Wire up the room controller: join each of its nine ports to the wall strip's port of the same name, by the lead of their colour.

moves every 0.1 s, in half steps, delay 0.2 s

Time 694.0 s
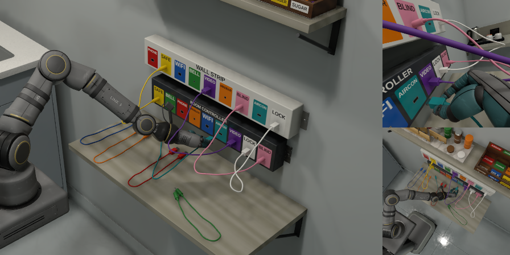C534 R522750608562550561570500429005t513527605i513551606m506538553e408686601

R522498518
R518498515
R513500511500502502500
R510498510502502502500
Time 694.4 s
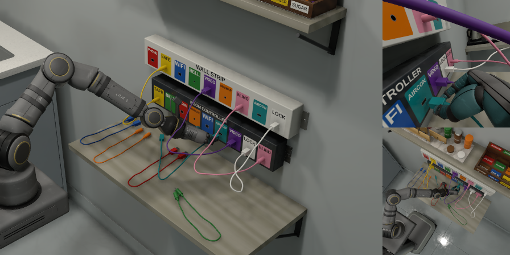C534 R527750612561555558569501427005t513527605i513551606m506538553e410688602

R508498507
R505498505i502490496
Rt502510497i502488496
Rt503512496i502487495
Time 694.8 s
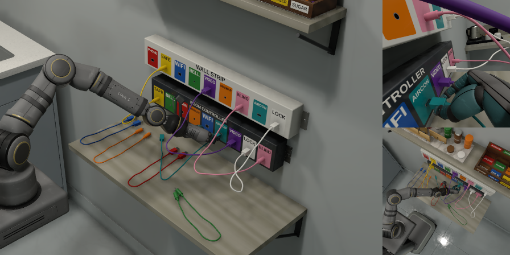C534 R528750613561555558568502426005t512527605i513551606m506538553e411689602

Rt503514495i502486495
Rt504516495i503484494m500500499
R498500500t504517495i503483494
R495500497
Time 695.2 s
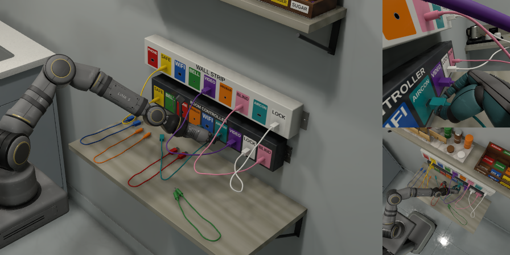C534 R528750613561555558568502426004t512527604i513550606m506538553e411689602

R495500497
Rt502514495i502485494
Rt501510497i502490497
Rt500508497i501491497
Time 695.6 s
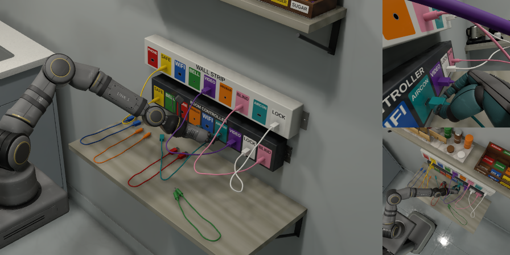C534 R527750613561555558568502427004t514527605i513550606m506538553e411689602

Ri501492497m500500501
hold
Rt501509498
R500498500
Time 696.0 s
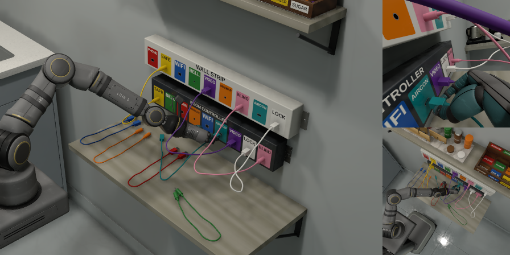C534 R527750613561555558568502427005t513526605i513550606m506538553e411689602

R500498502
hold
R503500505
R506500507
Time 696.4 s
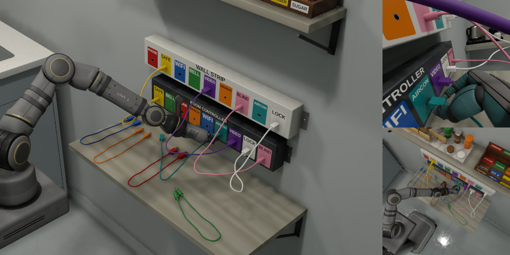C534 R527750613561555558568502427005t514526605i513550606m506538553e411689602

hold
Rt501510497i502491497
Rt501511497i502489497
Rt501513496i502488496
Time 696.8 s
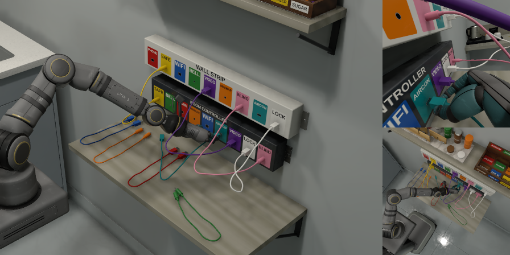C534 R527750613561555558568502426005t513526605i513550606m506538553e411689602

Rt502514496i502486496
R503500503502500500500t502515495i502484494m500500499
R503500503510500490500i503484494
R503502503520500479500
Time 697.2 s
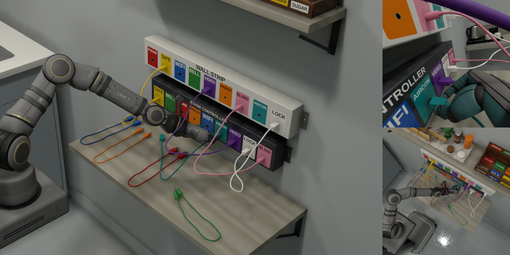C534 R527750613561555558568502426004t513527605i513550606m506538553e411689602

R503504503529500473500
R503506503532502470500i502485495e499542525
R503504505532502468500
R503504505530502469500t502514496
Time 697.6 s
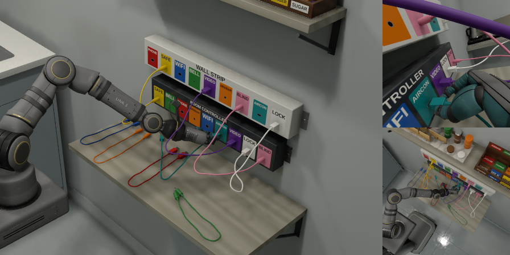C534 R528750613566540563568504426004t512527604i514550606m506538553e411692604

R503500505521500477500
R503500503
hold
hold
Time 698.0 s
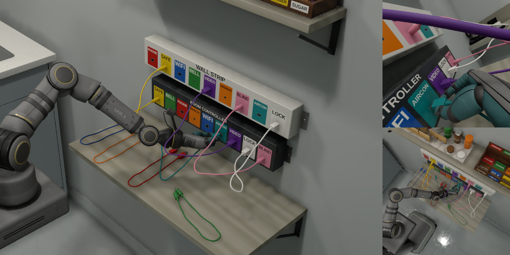C534 R528750614572519567567504426004t511527604i513550606m506538552e411699608

hold
hold
hold
hold
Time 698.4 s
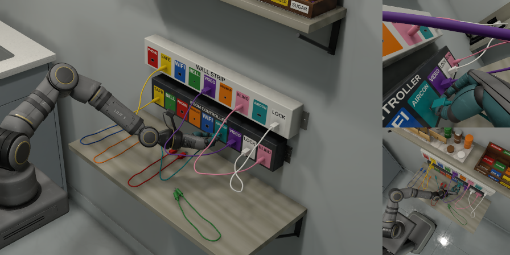C534 R528750614572518567568504426004t510527604i513550606m506538552e411700608

hold
hold
hold
hold
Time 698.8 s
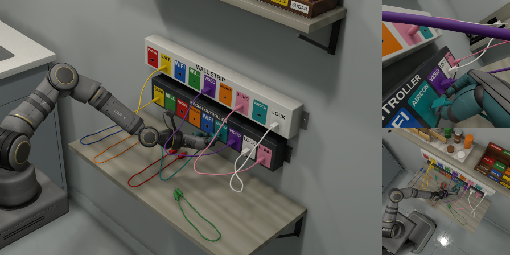C534 R528750614572518567568504426004t510527604i513550606m506538552e411700608

hold
hold
hold
hold
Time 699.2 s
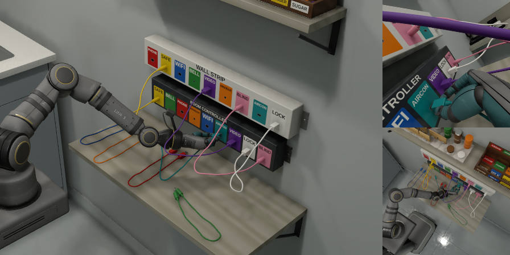C534 R528750613572518567568504426004t510527604i513550606m506538552e411700608

R504498507505502503500t504517494i503481493m500500501
R503498512510504508500t506527488i506472486
R505496515512506510500t507534483i508466480
R508496519512506510500t507534482i508466479
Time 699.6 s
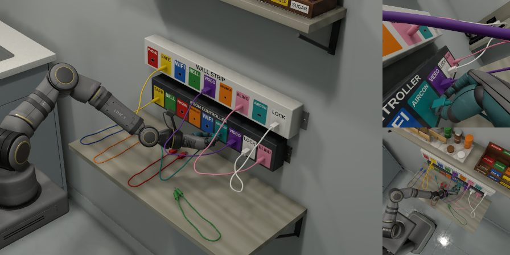C534 R528750614572518567567506426004t510527604i513550606m506538553e411700608

R510496518508504507500
R508498517
hold
R508498517502498500500
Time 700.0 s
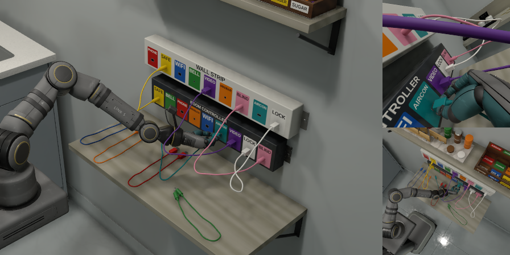C534 R528749614574518565563514424002t509529604i513550606m506538553e411698608

hold
Rt509537478i509461474
R508498519502498502500t511543471i511456466
R509498521505498505500t511544469i511455464
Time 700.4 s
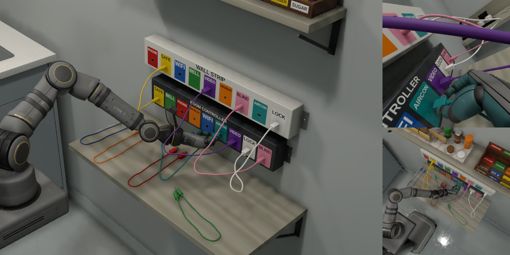C534 R528749614574518565563515424002t509529604i513550606m506538553e410698607

R514498526508500507500i512455463
R517498529507500505500m500500499
R517498529505498503500
R516500525
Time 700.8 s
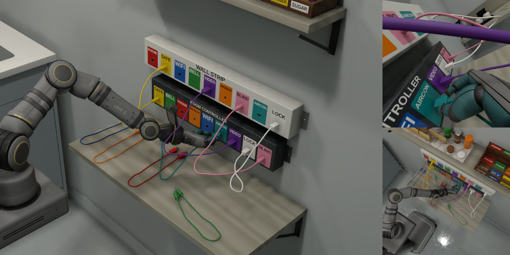C534 R528749615574519565562519424000t507533602i513553606m506538553e411697607

Rt513538472
R515500521502498500500
hold
hold
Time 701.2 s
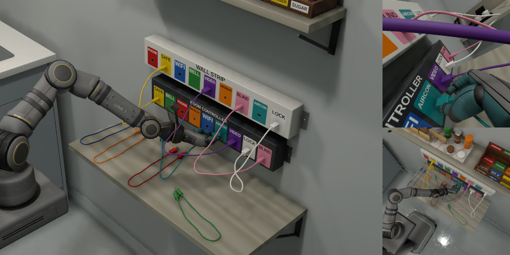C534 R528749616574519565562521424000t506535602i513555606m506539552e411696606

R515502523502502500500
R516502525502506500500
R517502529502508502500
R520500533504508501500
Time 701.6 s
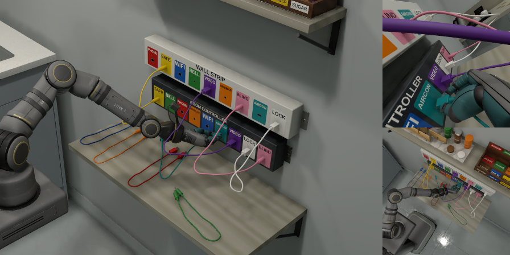C534 R528749616575519564560521423000t506535601i513555606m506539552e411697607

R517500529
hold
hold
hold
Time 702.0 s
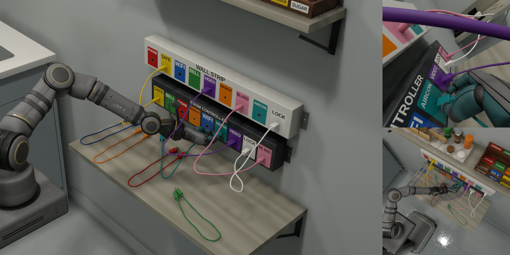C534 R529749617578519560556524420000t506536601i513556606m506539553e409701610

R507504505500498500500t513535476i511451466m500499500
R500508490500500502500t511526485i508458476m500498502
R499508486t508503499i503481493m500498506
Rt506487503i499501499m500498508
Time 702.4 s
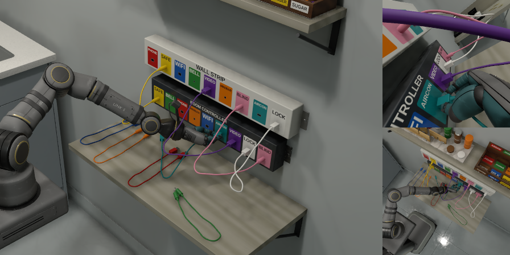C534 R529749617578519560556524420000t506536601i513556606m506539553e408701610

Rt506486502i499505499
Rt506486502i498506499m499500507
Rt503492501i499505500m499501505
R502500498t500498500i499502500m499501504
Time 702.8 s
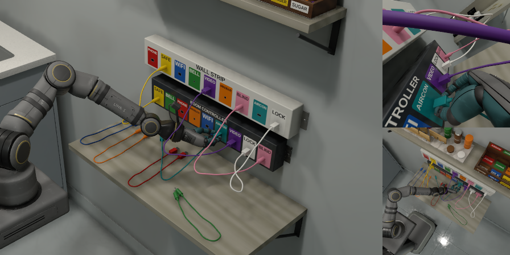C534 R529750616578519560555524420010t512523604i513557605m506536560e409699609

R492488493498500500500t499501500m500502504
R476476493496496499500i500499500
R446472504489490498500e453460500
R416480519481484496500m500500499e431460505
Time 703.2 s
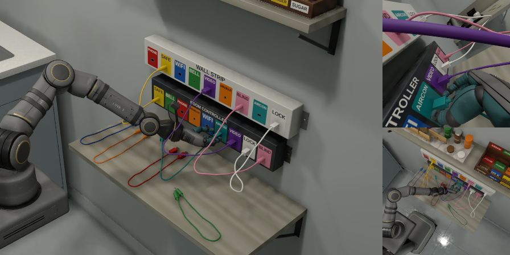C534 R528749615578520560555524420016t513519604i512560605m505536564e408698609

R394500532475474497500e425462504
R389524535471466498500e438464495
R399548527471456500500m500500498e470466486
R412566520474448502500t500501500e502476483
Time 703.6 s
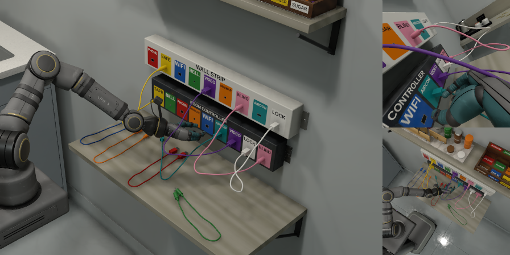C534 R513747618571526565564513425016t513519604i513559605m505537564e398691609

R428578516478440503500t500505499i501496499m500500498e532492487
R438582518482436502500t500501500i501500500m500499500e548514495
R447578528486432501500i500500501e554530502
R454570543488432503500e551540507
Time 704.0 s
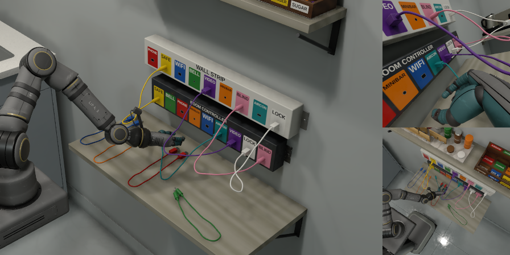C534 R497758623548538579585503447013t513522604i513557605m505537562e396687607

R463558564490436502500e541542509
R470544576490442502500m500501500e531540510
R479528572492454500500i500500499
R486516558496466499500
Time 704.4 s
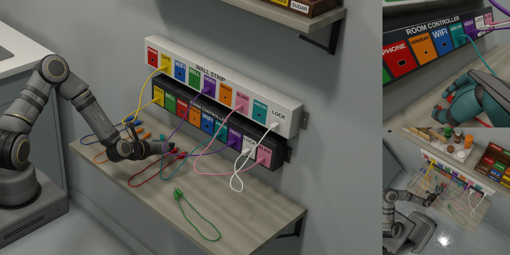C534 R487770632514544589599501484014t513521604i513558606m505536563e404693608

R494506536498480500500
hold
R501500504
hold
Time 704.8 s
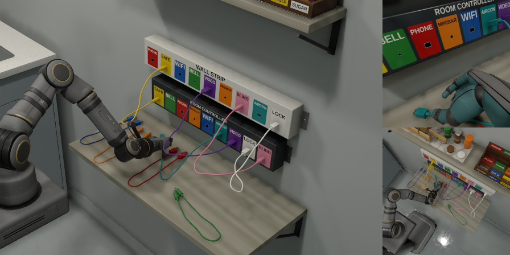C534 R484773641497547588600501503014t513521604i513558605m505537563e407697609

hold
hold
hold
R502498500
